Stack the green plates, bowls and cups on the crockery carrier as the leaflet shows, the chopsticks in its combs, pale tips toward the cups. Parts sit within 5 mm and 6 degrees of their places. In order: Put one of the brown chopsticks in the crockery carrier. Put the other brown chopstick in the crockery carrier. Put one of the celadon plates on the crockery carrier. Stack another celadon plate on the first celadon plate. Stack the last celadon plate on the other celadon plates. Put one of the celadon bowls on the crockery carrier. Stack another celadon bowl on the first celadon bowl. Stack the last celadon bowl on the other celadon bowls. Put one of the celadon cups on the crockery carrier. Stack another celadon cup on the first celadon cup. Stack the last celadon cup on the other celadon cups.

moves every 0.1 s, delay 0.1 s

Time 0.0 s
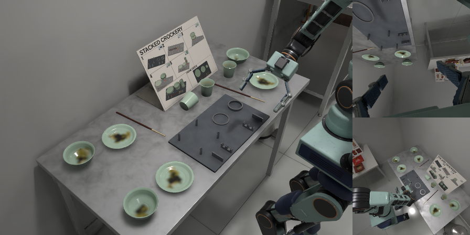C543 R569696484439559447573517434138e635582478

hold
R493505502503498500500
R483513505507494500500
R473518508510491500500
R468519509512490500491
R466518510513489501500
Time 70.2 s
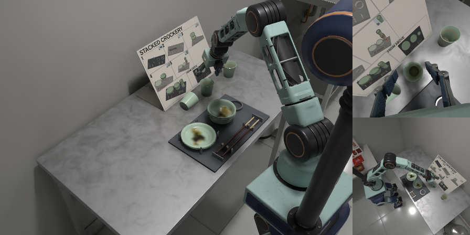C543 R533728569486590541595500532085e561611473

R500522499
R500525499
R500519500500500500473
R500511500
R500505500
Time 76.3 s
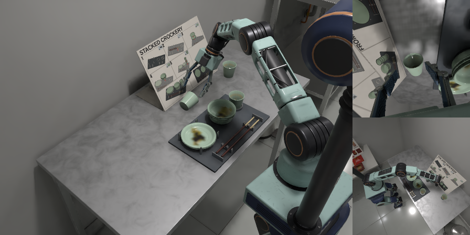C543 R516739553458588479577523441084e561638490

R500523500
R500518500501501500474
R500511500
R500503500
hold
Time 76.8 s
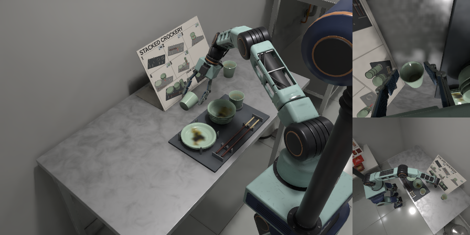C543 R516747553457588480577524441069e560642491

hold
hold
hold
R501486500503500498500
R501472500506499496500
R502465500510499492500
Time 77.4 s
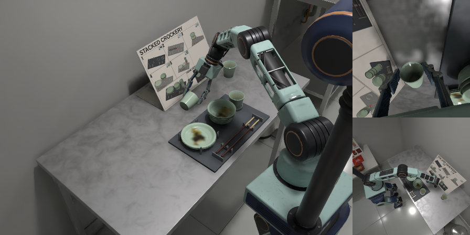C543 R516743553459590483577524441068e559635488

R503468500513499489500
R504468500514499489500
R507467498514499489500
R511469498514500488500
R514471497515500488500
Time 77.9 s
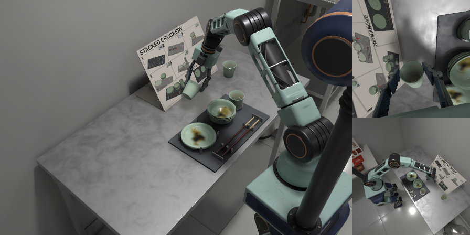C543 R519725553477597507583523448068e551614470

R517474495514499488500
R521477494514499488500
R525482493514499488500
R528486492514499488500
R530491492514500488500
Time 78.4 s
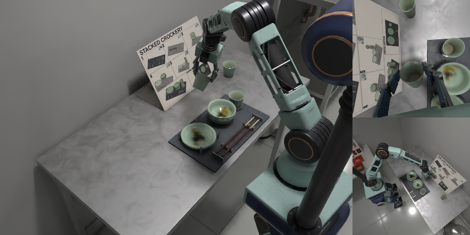C543 R530713549498594533588517455068e547601451

R531494491514500488500
R531497490515500488500
R531499490515500488500
R530502491514500488500
R531504491514500488500
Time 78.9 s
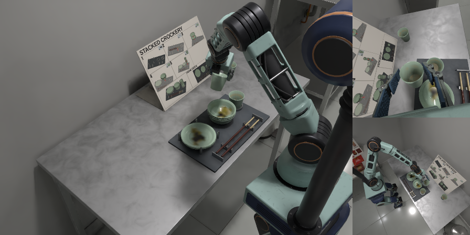C543 R547711544516580558591510460068e535601433

R531507491515500488500
R528509492515500488500
R522511494513500489500
R517512496511500491500
R510508498506500495500
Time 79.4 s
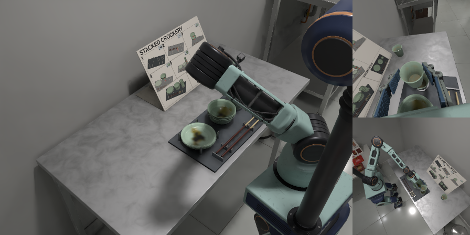C543 R561715540530558576593501462068e511625421

R504503499502500498500
hold
hold
R500517500499500501500
R500532500
